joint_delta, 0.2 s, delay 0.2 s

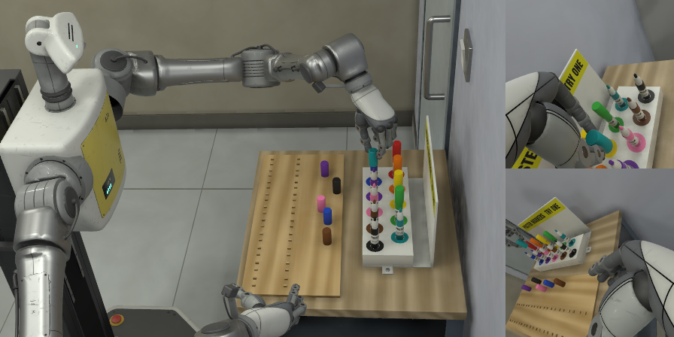R joints 11 72 -5 92 -51 68 -154, 521 -346 176, -27 91 -32, 93 16 -34, 104, tips 9 -10 133, 25 112 135, 6 113 135, -11 113 131. L joints 70 35 -38 92 67 -82 14, 737 63 194, 0 -1 -100, -70 72 0, 7, tips 16 -33 135, 17 -67 136, 7 -47 78, -10 -44 69. Torso joints 659. Base. Camera 708 -1314 1269, -14 77 -63, 99 10 -10

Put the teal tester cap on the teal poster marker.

R499500501501500499501500t500500500i500500500m500500500r500500500 L583371452314459556478496t500497500i500502499m500500501r500500500 B500500500
